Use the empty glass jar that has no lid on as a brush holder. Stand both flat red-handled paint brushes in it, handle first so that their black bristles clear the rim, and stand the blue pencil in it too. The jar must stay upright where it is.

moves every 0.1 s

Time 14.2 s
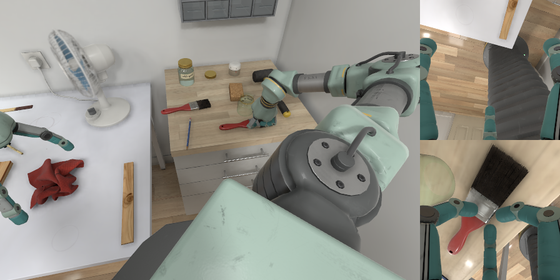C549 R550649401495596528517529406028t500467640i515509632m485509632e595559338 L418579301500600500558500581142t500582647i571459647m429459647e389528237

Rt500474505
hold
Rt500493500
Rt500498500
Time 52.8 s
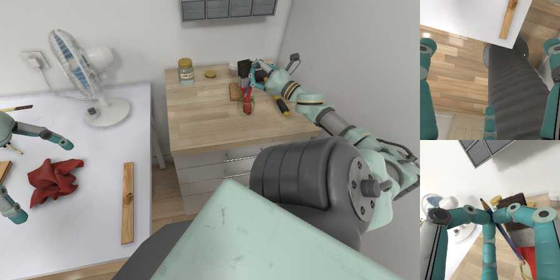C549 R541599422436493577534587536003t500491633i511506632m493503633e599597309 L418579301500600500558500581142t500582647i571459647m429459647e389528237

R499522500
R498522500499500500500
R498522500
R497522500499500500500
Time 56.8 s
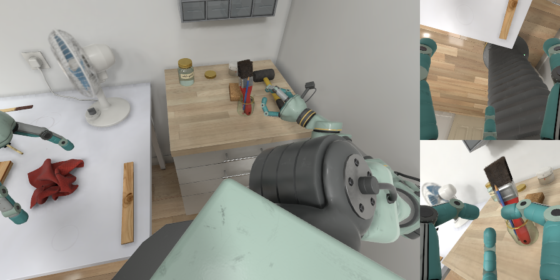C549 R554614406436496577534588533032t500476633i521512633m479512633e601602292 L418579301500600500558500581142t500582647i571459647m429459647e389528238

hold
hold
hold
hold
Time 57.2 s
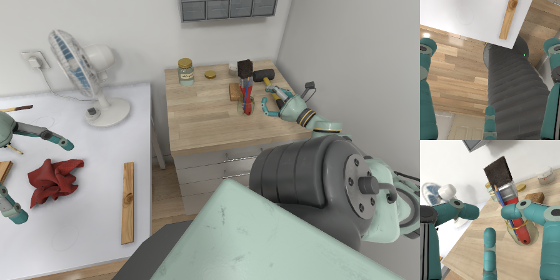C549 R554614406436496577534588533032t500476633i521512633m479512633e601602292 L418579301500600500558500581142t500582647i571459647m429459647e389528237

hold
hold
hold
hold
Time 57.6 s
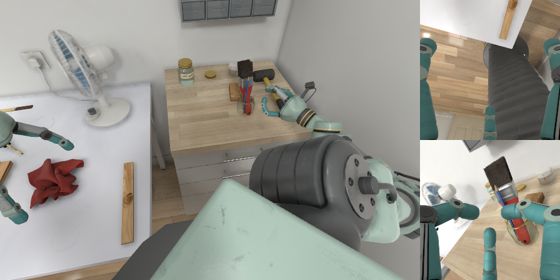C549 R554614406436496577534588533032t500476633i521512633m479512633e601602292 L418579301500600500558500581142t500582647i571459647m429459647e389528238

done
